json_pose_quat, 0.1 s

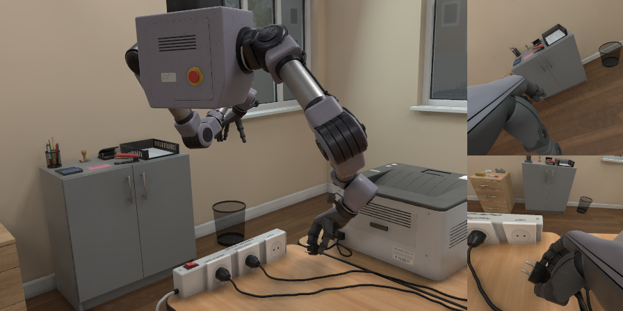R 110 -311 58, -43 19 -88, 65 75 -16, 25, tips 13 24 124, 22 67 125, 5 62 125, -12 43 56, -28 40 51. L 571 227 279, 7 -1 -100, -15 -99 0, 96, tips 15 12 123, 26 -105 124, 5 -106 125, -16 -106 122, -40 -102 103. Base. Camera -1029 -711 610, 84 50 -21, 50 -87 -5
{"right": {"position": [0.110, -0.311, 0.058], "rotation": [0.241, -0.357, -0.903, -0.009], "gripper": 0.025, "thumb": [0.013, 0.024, 0.124], "index": [0.022, 0.067, 0.125], "middle": [0.005, 0.062, 0.125], "ring": [-0.012, 0.043, 0.056], "little": [-0.028, 0.040, 0.051]}, "left": {"position": [0.571, 0.227, 0.279], "rotation": [0.003, 0.996, -0.075, 0.037], "gripper": 0.096, "thumb": [0.015, 0.012, 0.123], "index": [0.026, -0.105, 0.124], "middle": [0.005, -0.106, 0.125], "ring": [-0.016, -0.106, 0.122], "little": [-0.040, -0.102, 0.103]}, "base": [0.000, 0.000, 0.000]}

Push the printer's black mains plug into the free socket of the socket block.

{"right": {"position": [0.102, -0.303, 0.058], "rotation": [0.302, -0.435, -0.848, 0.031], "gripper": 0.010, "thumb": [0.018, 0.055, 0.113], "index": [0.021, 0.050, 0.120], "middle": [0.005, 0.047, 0.118]}}
